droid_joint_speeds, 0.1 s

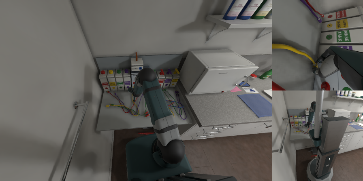R joints -8 57 102 -33 -52, 689 75 863, 49 -41 -77, 67 74 3, 2, tips 14 35 123, 16 60 125, 7 45 63. Torso joints 712. Base. Head -10 49. Camera 17 160 1660, 64 -11 -76, -17 -99 0

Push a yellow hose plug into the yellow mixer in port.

[-0.03, -0.33, 0.36, -0.03, -0.23, 1.00, -0.011, -0.052, 0.032, -0.009, 0.047, 0.029, 0.000, 0.000, 0.000, 0.001, 0.000, 0.000, 0.00, 0.00, 0.00]
